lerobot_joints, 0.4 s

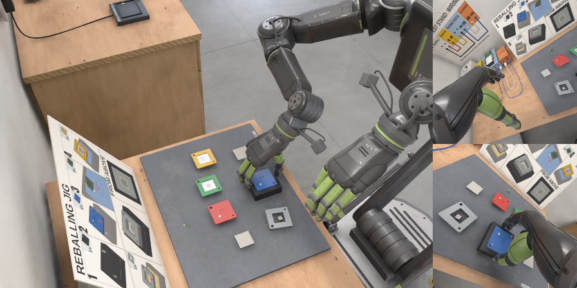R joints 68 34 -82 112 -146 86 -100, 489 -91 47, 0 -1 -100, 100 -6 0, 66, tips 15 7 125, 23 87 125, 6 89 126, -10 41 61, -22 40 55. L joints 91 43 -62 114 67 -101 62, 483 163 286, 0 0 -100, -100 0 0, 96, tips 15 12 123, 21 -106 124, 4 -106 125, -13 -107 122, -28 -104 102. Torso joints 382. Camera 873 519 960, -26 -62 -74, -91 42 -3
{"right_j1.pos": 67.5, "right_j2.pos": 33.6, "right_j3.pos": -82.2, "right_j4.pos": 112.0, "right_j5.pos": -145.9, "right_j6.pos": 86.5, "right_j7.pos": -99.5, "right_grip.pos": 69, "right_thumb_x.pos": 15.0, "right_thumb_y.pos": 6.6, "right_thumb_z.pos": 124.8, "right_index_x.pos": 23.5, "right_index_y.pos": 86.8, "right_index_z.pos": 125.4, "right_middle_x.pos": 6.5, "right_middle_y.pos": 88.8, "right_middle_z.pos": 125.5, "right_ring_x.pos": -10.2, "right_ring_y.pos": 41.0, "right_ring_z.pos": 60.6, "right_little_x.pos": -22.0, "right_little_y.pos": 39.9, "right_little_z.pos": 55.5, "left_j1.pos": 90.9, "left_j2.pos": 43.3, "left_j3.pos": -62.4, "left_j4.pos": 113.7, "left_j5.pos": 66.9, "left_j6.pos": -100.7, "left_j7.pos": 61.8, "left_grip.pos": 100, "left_thumb_x.pos": 15.0, "left_thumb_y.pos": 11.9, "left_thumb_z.pos": 123.1, "left_index_x.pos": 21.1, "left_index_y.pos": -105.6, "left_index_z.pos": 124.2, "left_middle_x.pos": 4.0, "left_middle_y.pos": -106.2, "left_middle_z.pos": 125.3, "left_ring_x.pos": -12.6, "left_ring_y.pos": -106.9, "left_ring_z.pos": 121.5, "left_little_x.pos": -28.2, "left_little_y.pos": -104.3, "left_little_z.pos": 102.2, "t1.pos": 382.1}

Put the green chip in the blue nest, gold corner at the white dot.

{"right_j1.pos": 70.3, "right_j2.pos": 33.6, "right_j3.pos": -80.5, "right_j4.pos": 113.5, "right_j5.pos": -142.5, "right_j6.pos": 89.2, "right_j7.pos": -100.2, "right_grip.pos": 68, "right_thumb_x.pos": 15.1, "right_thumb_y.pos": 6.9, "right_thumb_z.pos": 124.8, "right_index_x.pos": 23.4, "right_index_y.pos": 87.3, "right_index_z.pos": 125.3, "right_middle_x.pos": 6.4, "right_middle_y.pos": 87.7, "right_middle_z.pos": 125.6, "right_ring_x.pos": -9.9, "right_ring_y.pos": 41.1, "right_ring_z.pos": 65.2, "right_little_x.pos": -21.8, "right_little_y.pos": 39.7, "right_little_z.pos": 58.1, "left_j1.pos": 90.9, "left_j2.pos": 43.3, "left_j3.pos": -62.4, "left_j4.pos": 113.7, "left_j5.pos": 66.9, "left_j6.pos": -100.7, "left_j7.pos": 61.9, "left_grip.pos": 100, "left_thumb_x.pos": 15.0, "left_thumb_y.pos": 11.9, "left_thumb_z.pos": 123.1, "left_index_x.pos": 21.1, "left_index_y.pos": -105.6, "left_index_z.pos": 124.2, "left_middle_x.pos": 4.0, "left_middle_y.pos": -106.2, "left_middle_z.pos": 125.3, "left_ring_x.pos": -12.6, "left_ring_y.pos": -106.9, "left_ring_z.pos": 121.5, "left_little_x.pos": -28.2, "left_little_y.pos": -104.3, "left_little_z.pos": 102.2, "t1.pos": 382.1}
